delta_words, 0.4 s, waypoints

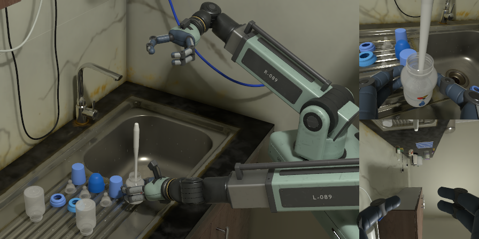R -17 673 1459, -53 18 -83, 84 1 -54, 56, tips 0 -37 134, 12 36 136, -12 36 136. L -81 1042 1366, -65 44 62, 70 1 72, 45, tips 0 31 145, 12 -30 146, -12 -32 146. Camera 1072, 2 51 86, 100 -4 0

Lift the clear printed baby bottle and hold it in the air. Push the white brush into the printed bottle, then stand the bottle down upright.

R away 1 open 1t500500500i500500499m500501500 L down 1 close 15t500477493i500520494m500521495
